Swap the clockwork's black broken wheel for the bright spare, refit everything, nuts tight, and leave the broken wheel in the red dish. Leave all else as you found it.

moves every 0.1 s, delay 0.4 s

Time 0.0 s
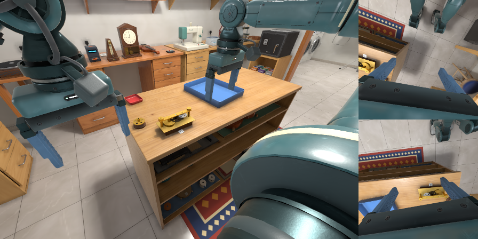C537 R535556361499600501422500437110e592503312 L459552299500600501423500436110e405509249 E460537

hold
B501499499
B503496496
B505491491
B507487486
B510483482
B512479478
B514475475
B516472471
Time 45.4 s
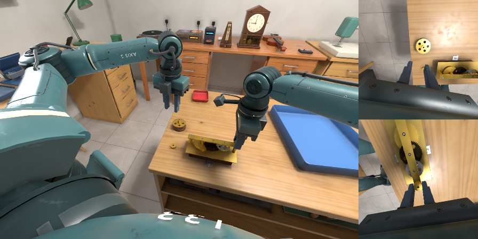C542 R547594325501600500496500600021e588532263 L493583358500600500579500439030e422537337 E538542

R500500500500444501500e500501500 L500500500500526500500
R500500500500445501500 L500500500500527500500
R500500500500445500500 L500500500500527500500e501497500
R500500500500444500500 L500500500500527500500
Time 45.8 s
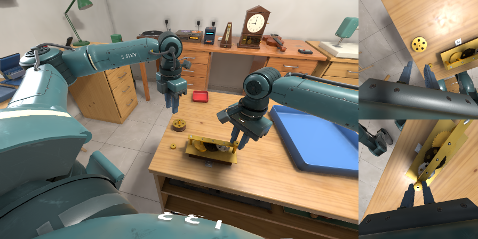C542 R547594325501600500423501564021e589534263 L493584358500600500548500412030e422537337 E538542

R501500500500444500500 L500500500500527500500
R501500500500445500500e501501499 L500500500500526500500
R501500500500445501500 L501500500500525500500
R501500500500445501500 L501500500500516500500
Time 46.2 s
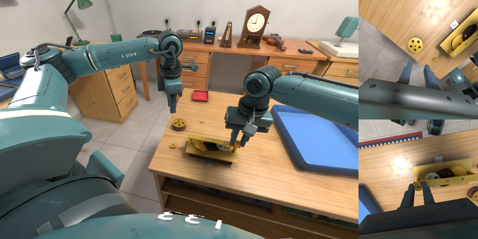C542 R547594325501600500400501497021e589535263 L493583358499600500514500401030e422536337 E538542

R501500500500445500500e501501499 L500500500
R501500500500444500500
R501500500500444500500
R501500500500445500500e501500499
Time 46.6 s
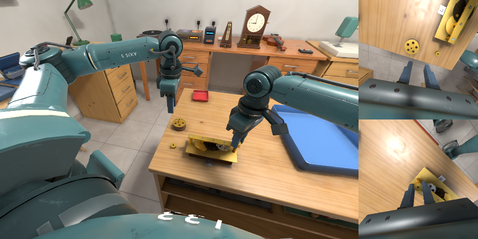C542 R547593325500600500444500417021e589536263 L493583358500600500476500403030e422537338 E538542

R501500500500445500500
R501500500500445500500
R501500500500445500500e500501500
R501500500500444500500
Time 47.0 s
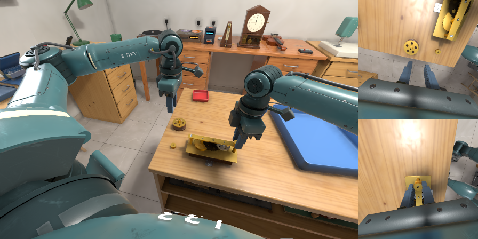C542 R547593325500600500514500401021e589536263 L493583358500600500475500403030e422536338 E538542

R501500500500444500500
R501500501500445501500e500501500
R501500501500449501500
R501500501501468500500
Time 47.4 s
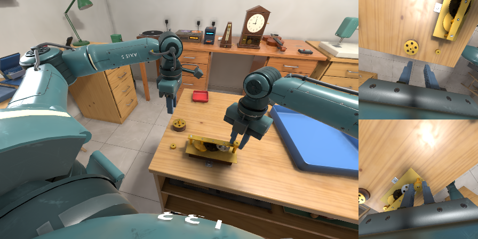C542 R547594325501600500582499443021e589538263 L493584358500600500475500403030e422537337 E538542

R501500501501488500500
hold
hold
R500500501500524500510
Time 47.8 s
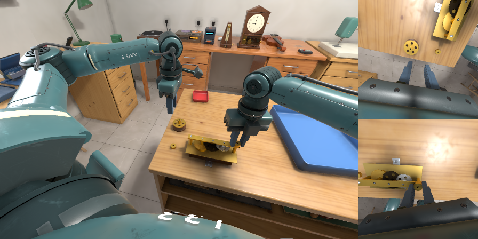C542 R547594325501600500599499517021e589538263 L493583358499600500475500403030e422537338 E538542

R500500501500547500508e499496501
R500500500500555500500
R500500499500555499500
R500501499500555500500e501498499
